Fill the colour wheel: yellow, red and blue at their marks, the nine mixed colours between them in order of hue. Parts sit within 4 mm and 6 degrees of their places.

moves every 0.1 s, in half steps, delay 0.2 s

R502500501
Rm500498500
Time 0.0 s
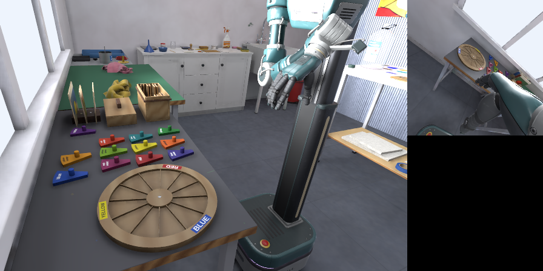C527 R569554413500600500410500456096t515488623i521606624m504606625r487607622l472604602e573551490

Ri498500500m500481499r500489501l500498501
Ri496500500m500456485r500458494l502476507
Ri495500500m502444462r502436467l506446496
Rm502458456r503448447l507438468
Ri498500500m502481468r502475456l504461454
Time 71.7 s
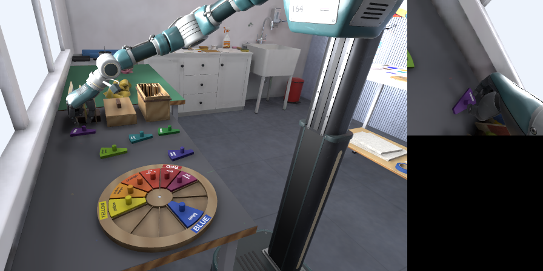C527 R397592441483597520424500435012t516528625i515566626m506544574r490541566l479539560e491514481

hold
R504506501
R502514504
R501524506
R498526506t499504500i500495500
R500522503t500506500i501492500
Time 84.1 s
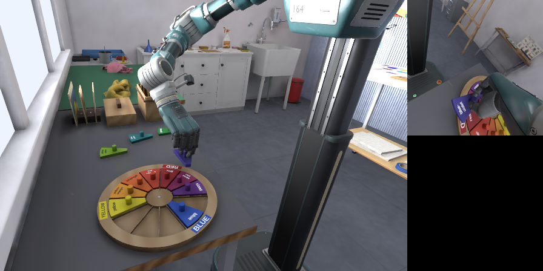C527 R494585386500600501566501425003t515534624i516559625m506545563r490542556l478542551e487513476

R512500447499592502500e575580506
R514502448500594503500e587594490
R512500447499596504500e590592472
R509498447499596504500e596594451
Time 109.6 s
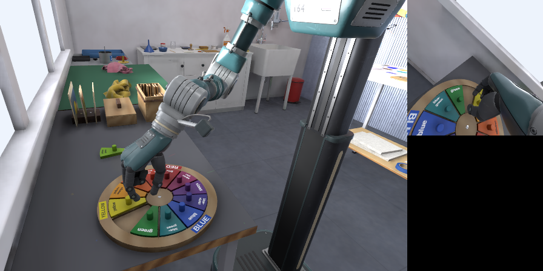C527 R474586347501600497417499444012t515528624i515566625m506544574r490541566l479539559e517547441

R436500607502520501500e488484573
R435500611503520500500
R435500611503520500500
R434500610502520501500
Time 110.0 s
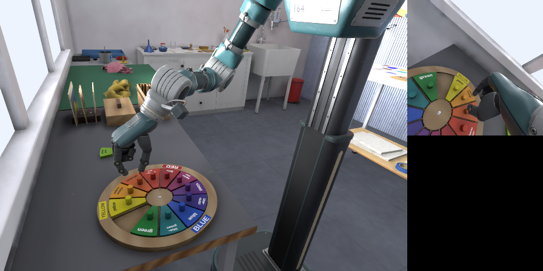C527 R462585367500600498411499455012t515528624i515566625m506544574r490541566l479539559e516545454

R435500611502522501500
R434498610502522501500
R437500605503520500500e490470557
R444504593502516501500
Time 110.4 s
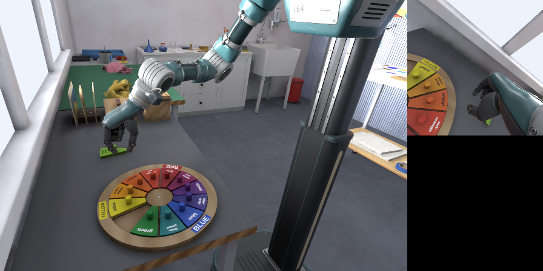C527 R448585390500600499405500468012t515528624i515566625m506544574r490541566l479539559e515541468

R455514578502514501500
R470526555500510500500
R482532534500508500500
R493526517
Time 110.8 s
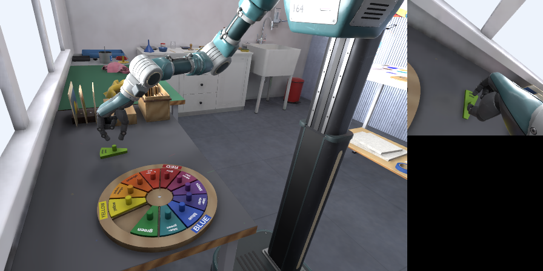C527 R437587408500600500402500479012t515528624i515566625m506544574r490541566l479539559e514536477

hold
R503502500502500501500
hold
hold
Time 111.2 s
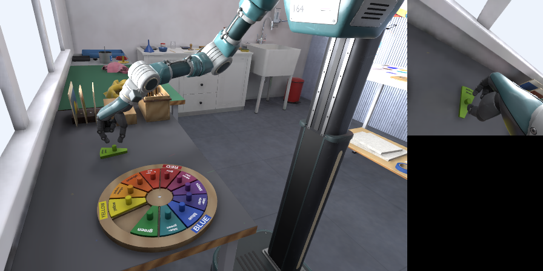C527 R435592411500600499402500482012t515528624i515566625m506544574r490541566l479539559e515536478

R501498498
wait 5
R503498500
R503496500
hold
hold
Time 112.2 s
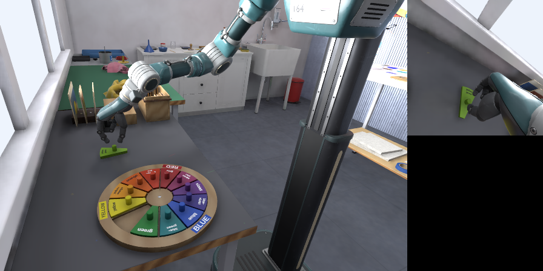C527 R435592411500600500402500482012t515528624i515566625m506544574r490541566l479539559e514536478

hold
R502506501
R502516501
R503526500
R501530498t500502500i500499500
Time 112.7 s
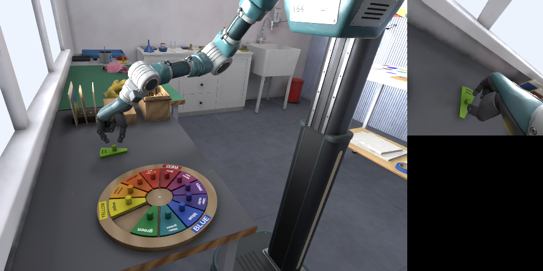C527 R435592412500600500402500482012t515528624i515566625m506544574r490541566l479539559e515536478

R501524498t500504500i500496500
R503516500t500504500
Rt500504500i500496500
R503502500t500504500i500496500
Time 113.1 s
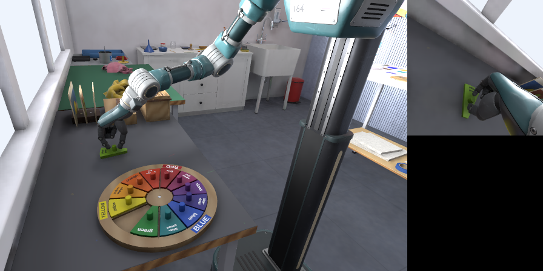C527 R435598411500600500402500481009t515530624i516564625m506544574r490541566l479539559e515537476

Rt500504500i500496500
R501496498t500504500i500496500
R503484500t500502499i500498499
R503470500t500506498i501494498m500500498r500500498l500500499
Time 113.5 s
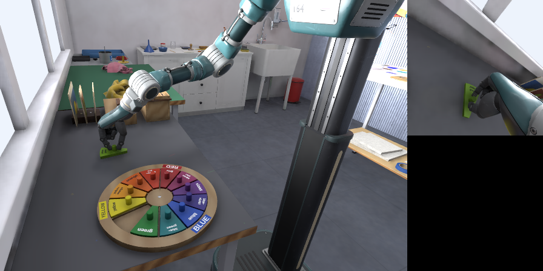C527 R435598411500600500402500482003t515534625i516560626m506544574r490541566l479539559e516538476

R505454494500498500500t501508497i502492497m500500497r500500497l500500497
R510444483500496500500i501493498l501500497
R519446464500492500500t501508498i501492498m500500497r500500497
R529458447500486500500m500500497r500500497l501501497
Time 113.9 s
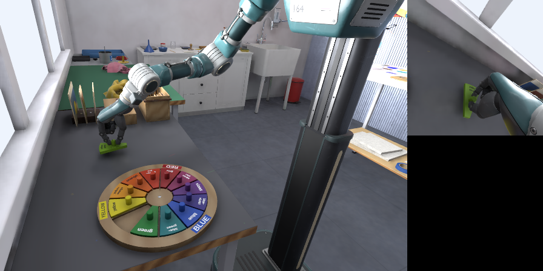C527 R435592411500600500402500481002t515535624i516559625m506544572r490541564l479539558e515537477

R540476425500480500500m500500497e487504478
R548490411500476500500m500500497r500500497
R553498398500474500500m500500497r500500497l500500498
R557500393500472500500
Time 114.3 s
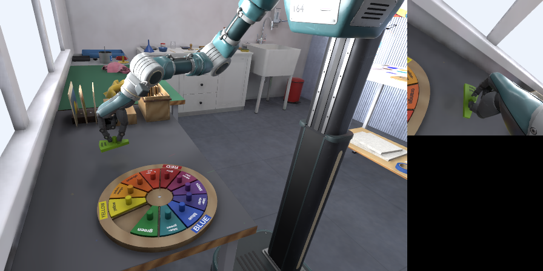C527 R441585399500600500404500471002t515534624i516559625m506544569r490541561l479540554e513536475

R556498390500470500500m500500497r500501497l500500498
R557500393500470500500
R555498392500470500500m500500497l500501499
R557500393500472500500r499501499
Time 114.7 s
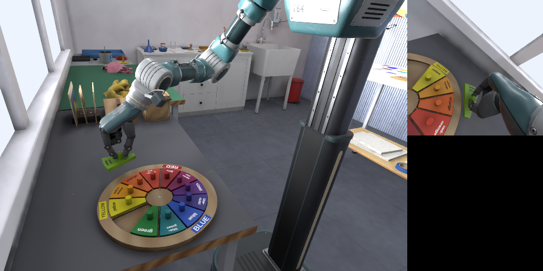C527 R452585378500600500412500452002t515535624i516559626m506544566r491541558l479540552e512540465

R554498396500472500500e487506436
R552500402500474500500e488504439
R543502418500478500500m500501499r500501499l500501499e492502447
R536508435498484499500e499502454
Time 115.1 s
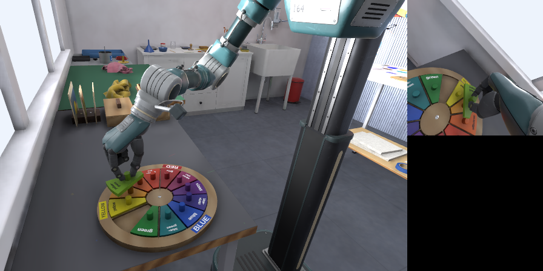C527 R463585357500600501423500436002t515535624i516559626m506544563r490542557l479541551e510543452

R525516456498488499500
R516526475
R508530489499498502500
R504530498
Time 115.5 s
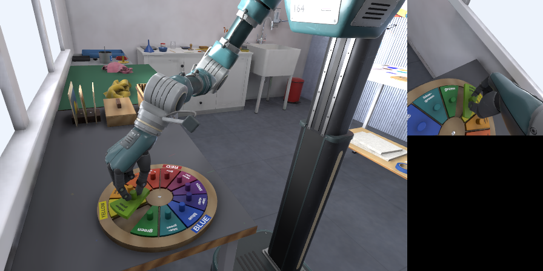C527 R469587345501600500431500428003t515535624i516559626m506545563r490543556l478542551e509543442

R503520500
hold
hold
hold
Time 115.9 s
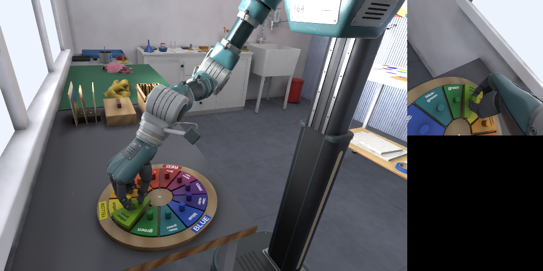C527 R469592344500600500431500428003t515535624i516559626m506545563r490543556l478542551e511544441

hold
R503502500499502502500
R503506500499506502500
R503512500
R503518500
R503518500
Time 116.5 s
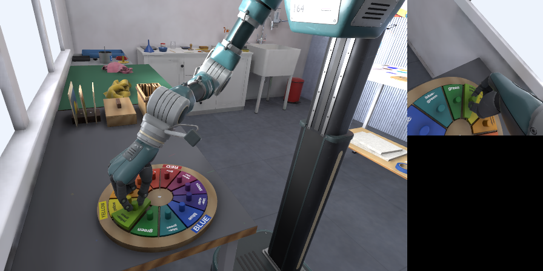C527 R469593344499600499429499429003t515535624i516559626m506545563r490543556l478542551e512544441

R503514500
hold
hold
hold
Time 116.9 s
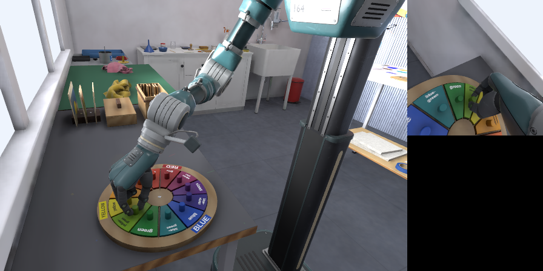C527 R469597344499600499429499430003t515534624i516559625m506545563r490543556l478542551e513545441

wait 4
R503502500
hold
hold
Rt501506498i501494498
Rt500502499i500498499
Rt500499500i500501500
Rt500499500i500501500
Rt500498500i500502500
R501500498t500497500i500503500
Rt500495500i499506500m500500502r500499501l500499501
Rt500494500i499506500r500497503
Rt500494500i499505500m500499505r500498506l500499504
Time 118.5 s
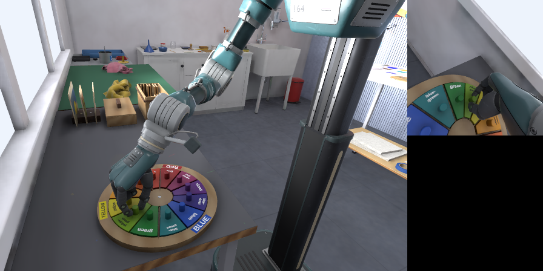C527 R469597344499600499429499430006t515532624i516561625m506545563r490543556l478542551e513545440

Ri499503500m500498508r500499504l500499503
Rt500497501m500499505r500500503l501499506
R503498500t500501500i500499500m500500507r500500505l501499506
R503496500t501507499i501493499m500500502r500500503l501499503
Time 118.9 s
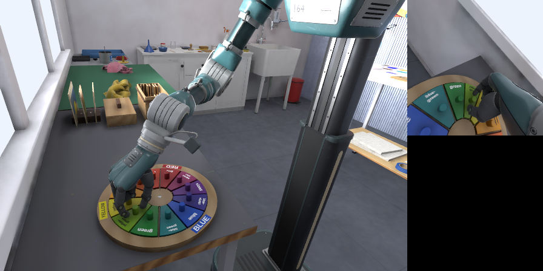C527 R469597344499600499429499430014t515526624i515567625m506543569r490540561l478540554e513545440

R504490501t501510498i502491498m500500498r500501499l500501498
R504478501m500500497r500500497l501500497
R504458501t499497501i499503501m500500502r500500502l500500502
R506438502t499490502i498509502m500499503r500499503l500500502
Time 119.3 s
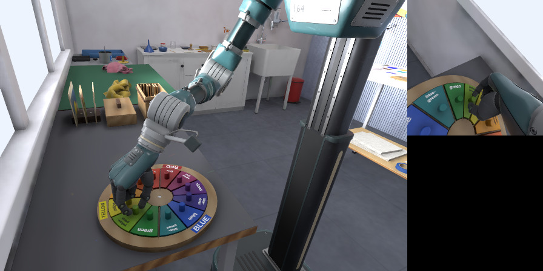C527 R469595344499600499429499430004t516533623i516561624m506543571r490541563l479540557e513545441

R523420509t499483501i498516501m500500503r500500502l500500502
R543412522t500484500i500515500m500500502r500500502l500500501e494496528
R564414535500500500500t500489500r500500501
R575424543
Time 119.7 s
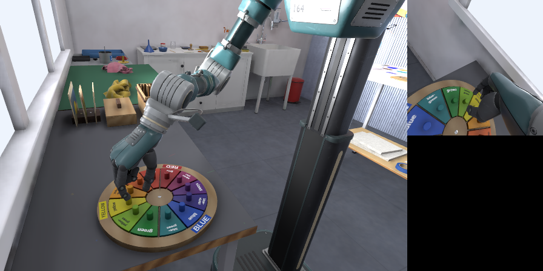C527 R472582346499600499429499430021t515522624i515572626m506543573r490540565l479540559e512544442

R572440538i500501500
R559456531
R537474517
R520488510
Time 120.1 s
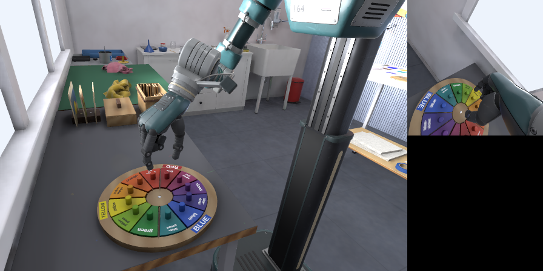C527 R485568353499600498429498430033t515514624i515579625m506543574r490540566l479539559e514545449

hold
hold
hold
hold
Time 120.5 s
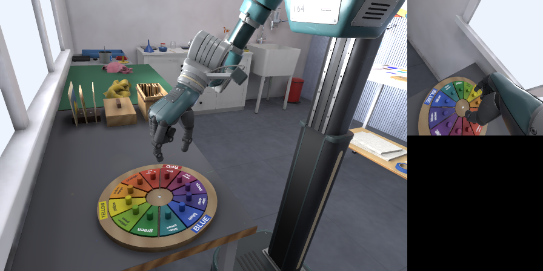C527 R489566356499600499429499430033t515514624i515579625m506543574r490540566l479539559e515545451

hold
hold
hold
hold
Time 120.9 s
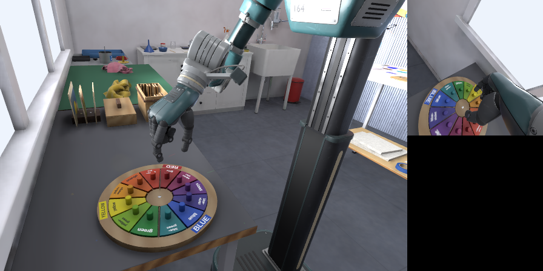C527 R489566356499600499429499430033t515514624i515579625m506543574r490540566l479539559e515545451

hold
hold
